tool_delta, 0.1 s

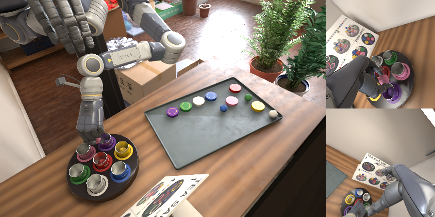R -175 155 363, 0 100 0, 49 0 -87, 96, tips 15 -12 123, 21 106 124, 4 106 125, -13 107 122, -28 104 102. L -269 522 376, 0 100 -3, 9 3 100, 14, tips 15 -26 124, 15 -65 125, 7 -45 63, -10 -43 56, -22 -42 51. Base. Camera 624, -5 73 69, 100 8 0

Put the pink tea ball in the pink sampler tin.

R500500500500500500500 L536482505501500507486t501489497i502510497m500500500r500501500l501501500 B500500500
